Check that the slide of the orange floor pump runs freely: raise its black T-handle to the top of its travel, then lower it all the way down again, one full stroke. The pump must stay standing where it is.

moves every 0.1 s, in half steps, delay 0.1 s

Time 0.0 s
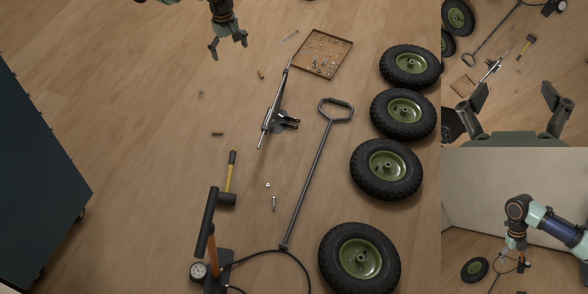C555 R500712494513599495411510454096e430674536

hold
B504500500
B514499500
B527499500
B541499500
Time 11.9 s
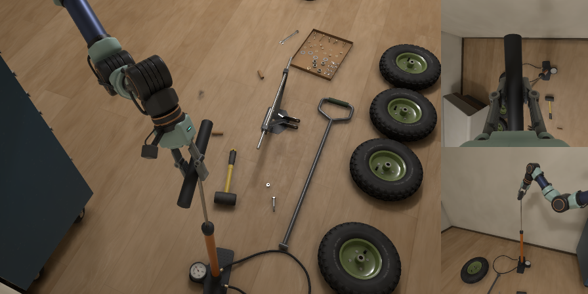C555 R481671359533583456412544517027e428669432

R501414498
R500446500
R500474500
hold
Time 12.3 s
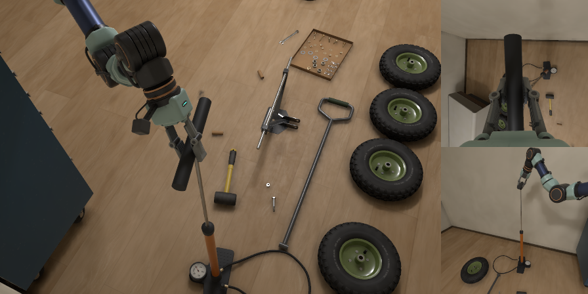C555 R481656359533583456412544517027e430660430

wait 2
R500496500
hold
R500494500
R501492498
R501492498
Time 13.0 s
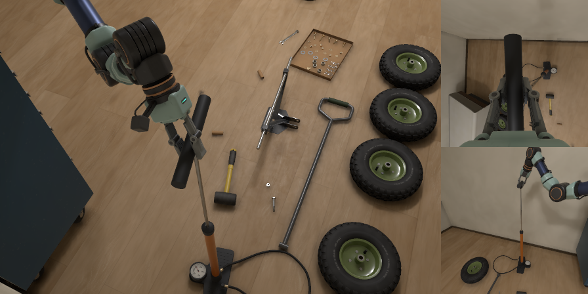C555 R481655359533583456412544517027e430660430

R500492500
hold
R500492500
hold
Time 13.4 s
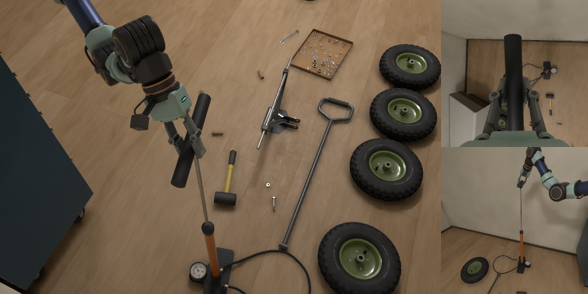C555 R481655359533583456412544517027e430659429

R501492498
hold
R500492500
R500490500
R501496498
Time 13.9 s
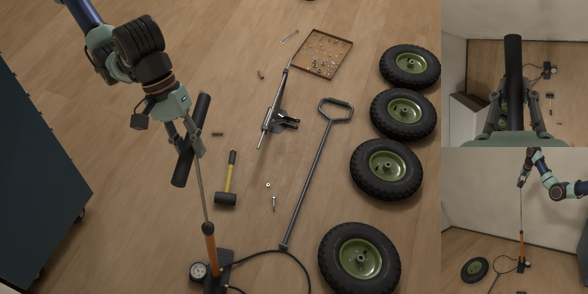C555 R481654359533583456412544517027e430659429

R501496498
hold
hold
hold
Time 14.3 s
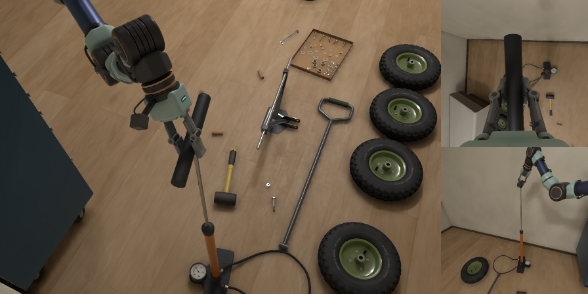C555 R481654359534583456412545517027e430659429

hold
R502512501
R502532501
R499568502
R499598502
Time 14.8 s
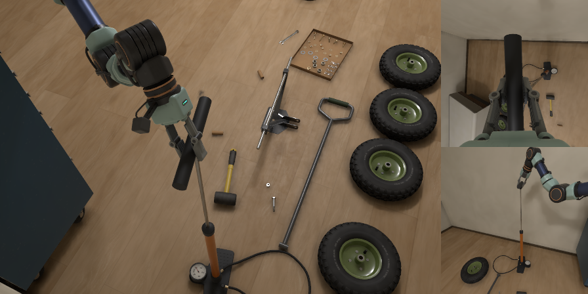C555 R481661359534583455412545516027e429664431

R499612502
R499612502
R499614502
R499612504
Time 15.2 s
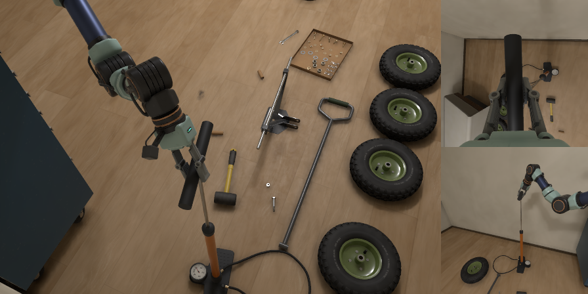C555 R481687359534582454412546516027e425679437

R499612502
R499612502
R499612504
R499614504
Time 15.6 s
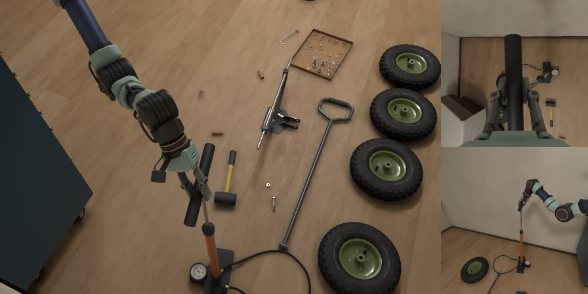C555 R481707359534582454412546516027e421689443

R499614504
R499614504
R499612504
R499612504
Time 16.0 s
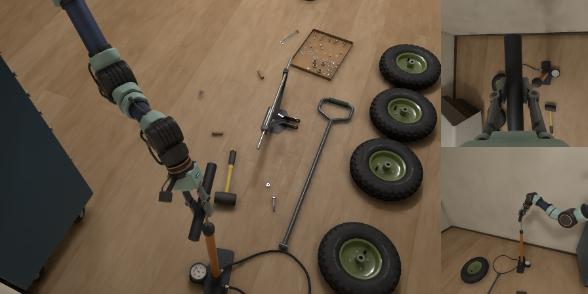C555 R481730358534582454412546516027e418694447

R499614504
R499608504
R499594504
R497572503
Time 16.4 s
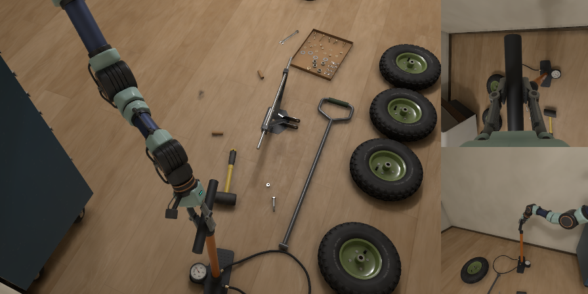C555 R481752358535582454413546516027e418695447

R497550503
R496530505
R497516503
hold
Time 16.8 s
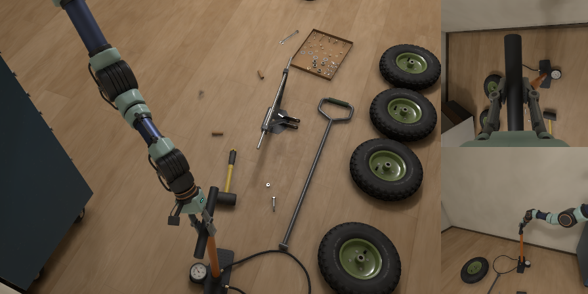C555 R481759358535582454412546516027e418693446

hold
hold
R496506505502500501540
R496504505502500501540
R495504507502500501540
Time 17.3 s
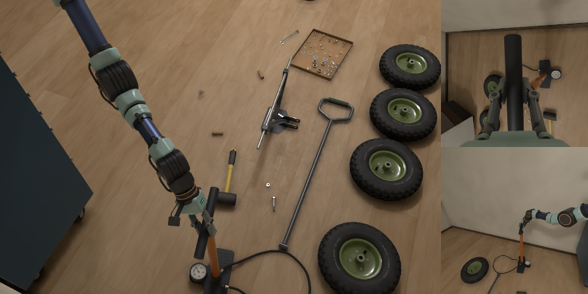C555 R481760359534582455412545516036e418693446

R497498503502500501540
R499490504502500501540
R495480507500500500535
R486462520
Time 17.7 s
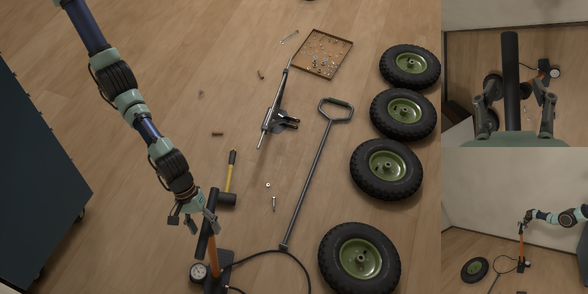C555 R481758360534583456412545517082e417695447

R474444533
R466424543
R466418545
R474434535
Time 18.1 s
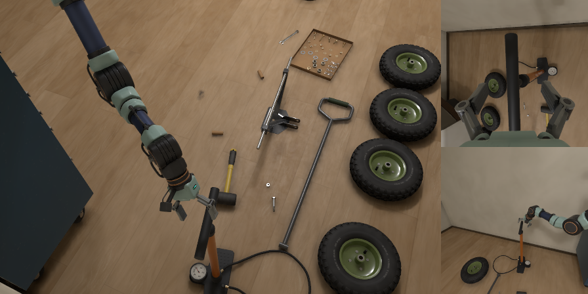C555 R475745367534583455412545516096e411704456

R483458521
R494482510
hold
R500500500
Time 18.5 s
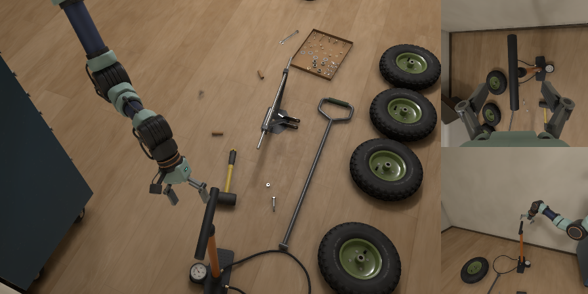C555 R472737371534583455412545516096e409706458

hold
hold
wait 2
R503500499
hold
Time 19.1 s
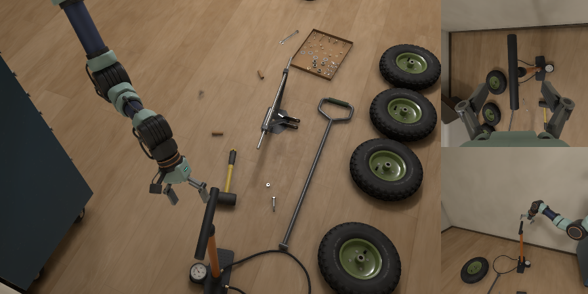C555 R472738371534583455412545517096e409706458

hold
hold
hold
hold
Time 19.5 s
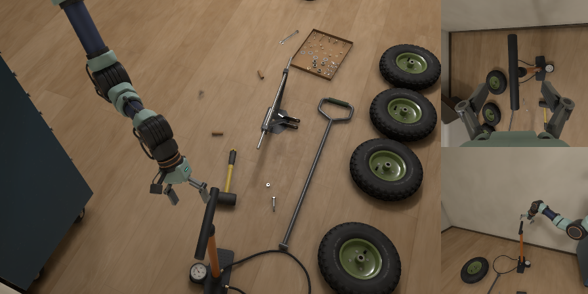C555 R472738371534583455412545517096e410706458

hold
hold
hold
hold
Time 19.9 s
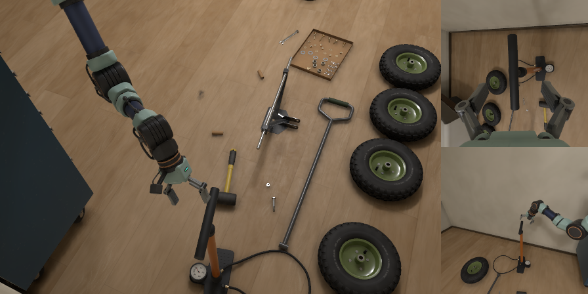C555 R472738371534583455412545517096e409706458

hold
hold
hold
hold
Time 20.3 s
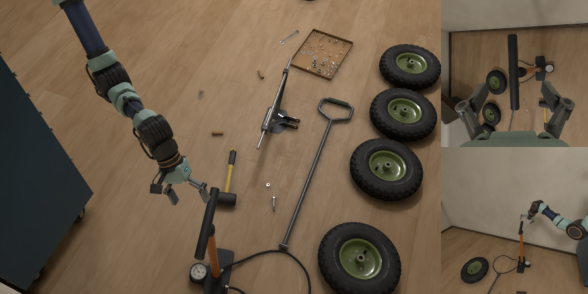C555 R472738371534583455412545517096e409706458

done
